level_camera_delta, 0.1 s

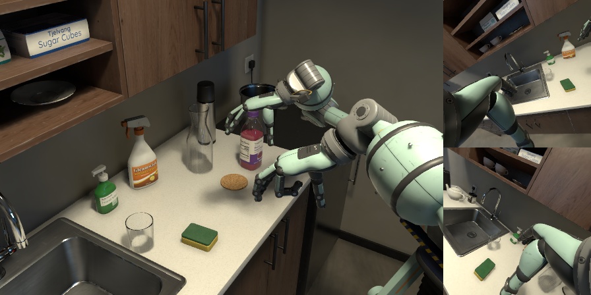R 76 556 1011, -22 97 -9, -96 -20 20, 96, tips 15 -12 123, 21 106 124, 4 106 125, -13 107 122. L 132 497 661, -7 100 5, 98 8 -16, 96, tips 15 12 123, 24 -105 124, 6 -106 125, -10 -41 66. Camera 899, 0 51 86, 100 0 0

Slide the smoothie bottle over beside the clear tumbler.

R456513501495517510500t500500500i500500500m500500500r500500500 L498504505502515504500t500500500i499500500r500500500
